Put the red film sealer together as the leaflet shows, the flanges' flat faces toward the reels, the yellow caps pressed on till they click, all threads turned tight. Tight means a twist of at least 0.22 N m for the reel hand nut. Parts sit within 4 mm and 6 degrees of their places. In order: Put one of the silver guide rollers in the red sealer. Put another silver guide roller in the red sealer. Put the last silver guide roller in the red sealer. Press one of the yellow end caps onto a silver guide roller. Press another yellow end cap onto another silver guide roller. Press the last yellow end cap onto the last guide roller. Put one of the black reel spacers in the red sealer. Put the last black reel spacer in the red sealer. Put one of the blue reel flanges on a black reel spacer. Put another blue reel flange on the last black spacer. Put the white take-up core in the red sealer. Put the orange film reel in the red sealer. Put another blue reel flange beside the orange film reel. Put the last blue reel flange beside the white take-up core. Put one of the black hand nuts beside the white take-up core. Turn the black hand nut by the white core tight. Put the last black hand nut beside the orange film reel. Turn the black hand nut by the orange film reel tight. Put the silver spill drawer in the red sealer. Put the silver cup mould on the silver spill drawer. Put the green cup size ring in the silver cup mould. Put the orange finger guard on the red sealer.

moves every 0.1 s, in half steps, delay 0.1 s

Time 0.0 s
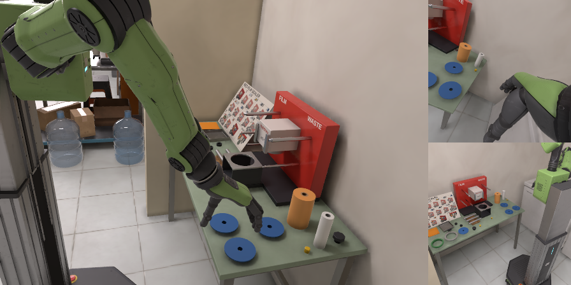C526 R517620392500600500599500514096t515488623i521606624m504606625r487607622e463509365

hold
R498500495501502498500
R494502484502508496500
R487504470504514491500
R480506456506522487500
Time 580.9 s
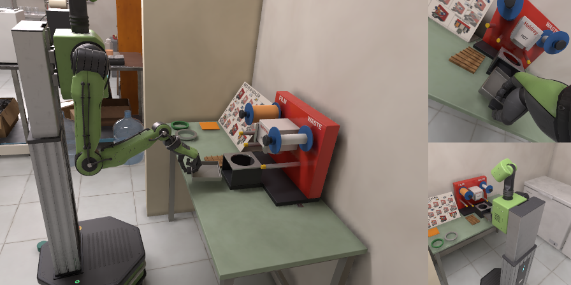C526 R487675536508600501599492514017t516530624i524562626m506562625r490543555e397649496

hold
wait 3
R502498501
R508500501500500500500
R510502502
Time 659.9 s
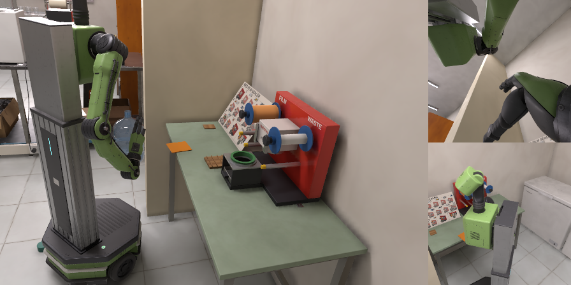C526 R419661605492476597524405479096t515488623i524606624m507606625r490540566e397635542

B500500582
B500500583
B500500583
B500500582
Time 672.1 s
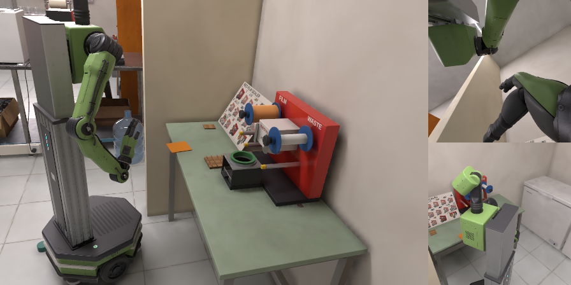C526 R416661589521476595517405472096t515488623i524606624m507606625r490540566e372635535

B500500445
B500500451
B500500457
B500500464
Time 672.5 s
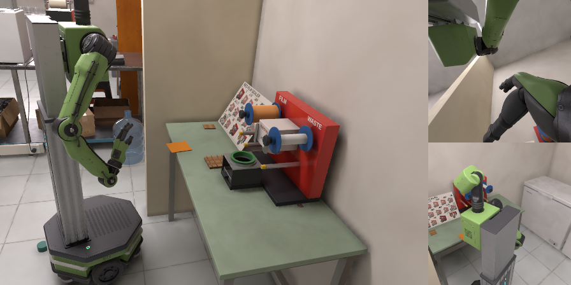C526 R413661580535476591513405470096t515488623i524606624m507606625r490540566e364635533

B500500471
B500500479
B500500487
hold
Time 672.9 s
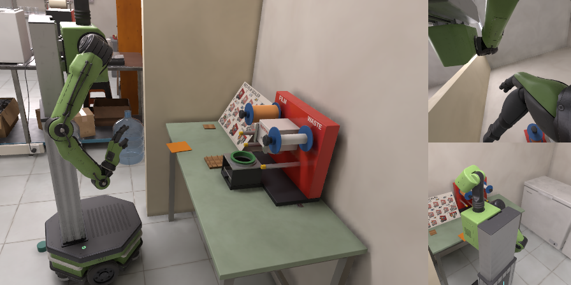C526 R410661574543476587510405469096t515488623i524606624m507606625r490540566e357635532

hold
hold
R500504500 B500500500
R500516500e500516500
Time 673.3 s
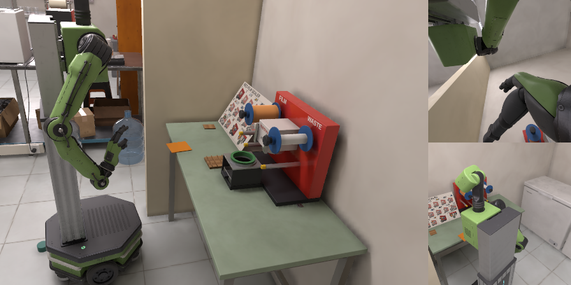C526 R410661574544476587510405469096t515488623i524606624m507606625r490540566e357636533

R500530500e499530497
R499536502e497538497
R499528502e496530498
R500514500e498516499
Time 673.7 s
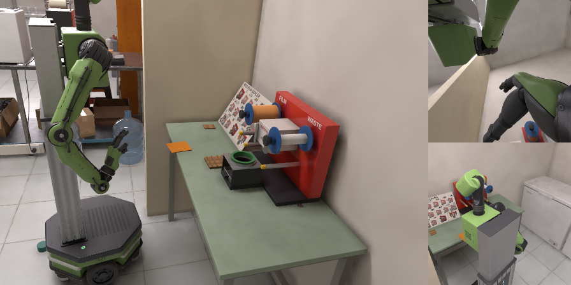C526 R410668574544476587510405469096t515488623i524606624m507606625r490540566e356643532

hold
R500500500
hold
hold
R508504506498504499500
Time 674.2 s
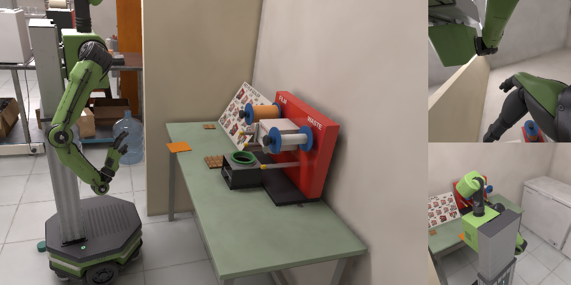C526 R410669574544476587510405469096t515488623i524606624m507606625r490540566e356643533

R516510514496508498500
R527516523495516498500
R541522532492522499500t500504501i500493501m500496500
R555528543488528497500t500511501i500485501m500488500
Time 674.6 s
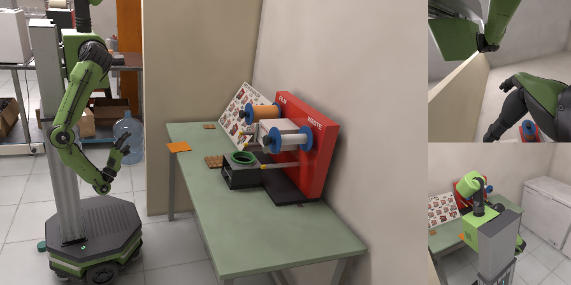C526 R415671577551478583506404471096t515488623i524605624m507606626r490540566e358646537

R570534554484536497500t500511501i500486501
R580538560481540498500t500512500i500489500m500489500
R585540565478542499500t499512500i500489500m500488500
R586540567478540501500t499512500i500490500m500488500
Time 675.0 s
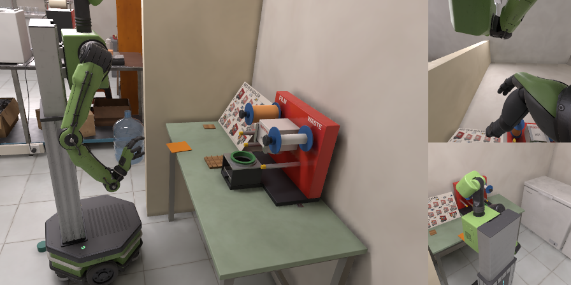C526 R432679589572486568497402482072t516503624i523587626m507592626r490540566e365653549

R580538565477536503500t500512500i500489500m500488500
R562532552479528504500t500511500i500488500m500488500
R544524538482520505500t500510500i500487500m500488500
R527516523489512504500t500509500i500494500m500488500
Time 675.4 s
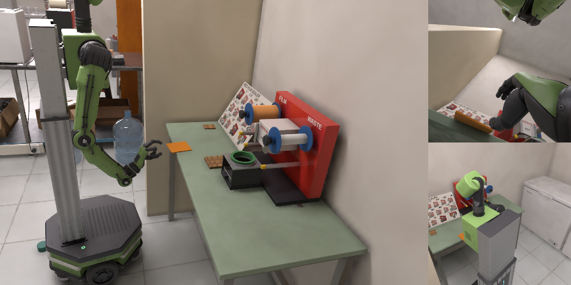C526 R448687600587496550497400498041t515518625i524572626m507575626r490540566e371657560

R514510513492506503500t500509500i500496500m500494500
R506504505t500503500m500496500
hold
R500500500500500500500t501504499i500497499m500497499r500500499
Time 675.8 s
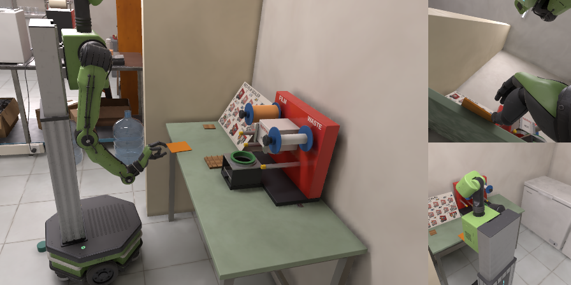C526 R451689603589500546498400503026t515526625i524566626m507566626r490540566e372657561

Rt500502500i500500499m500500499r500499500
Rr500500501
Ri500501500m500501500
hold
hold
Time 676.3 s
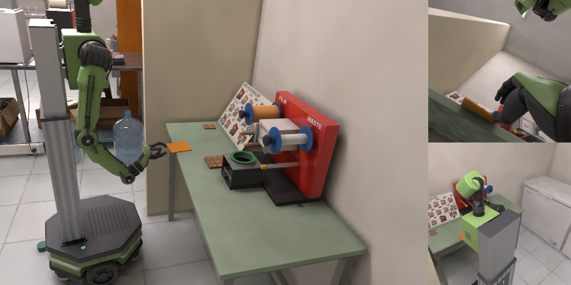C526 R451689603589500546498400503023t515527625i524566625m507566625r490540567e372657561

R499506517502504501500r500500499
R500514533505506502500
R505514537505506502500
R512510532
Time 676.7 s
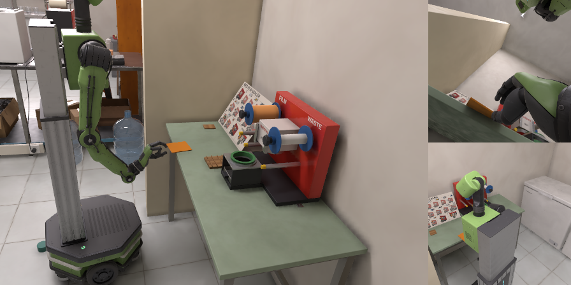C526 R451691608590500543500400501023t515527625i524566625m507566625r490540566e374658567

R517506521502502501500
R520502514
R518500508
R513500506
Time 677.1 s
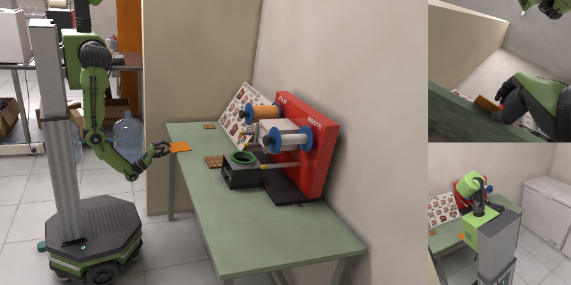C526 R455692612591500542500400500023t515527625i524566625m507566625r490540566e378659571

R505500502
hold
hold
Rt500506500i500497501m500496501
hold
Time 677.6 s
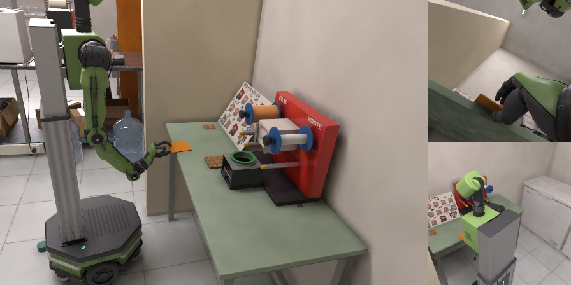C526 R456692612591500542500400500021t515529625i524565625m507565625r490540566e379659571

Rt500506500i500495500m500495500
Rt500505500i500493500m500494500
Rt500505500i500494500m500494500
Rt500505500i500494500m500494500
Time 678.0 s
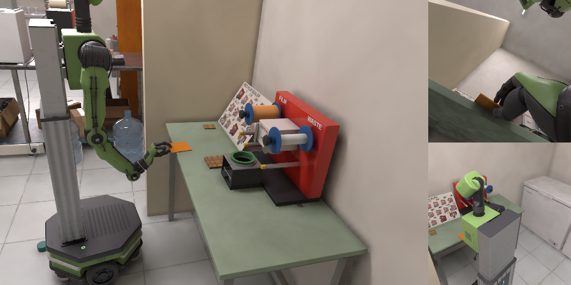C526 R456692612591500542500400500007t515536625i524558626m507558626r490540566e379659571

Rt500505500i500493500m500494500
Rt500502499m500496499
Rt501509496i499495497m499495497r500500499
Rt502518493i498493496m499492495r500500497
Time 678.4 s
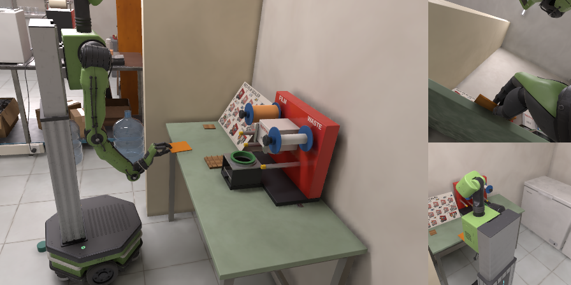C526 R456692612591500542500400500001t515537625i524553626m507554626r490540566e379659571

Rt503525489i497491494m499491494
Rt503523490i497490495r500500497
Rt503522491i497489496m499489495r500500497
Ri498488496m499489495
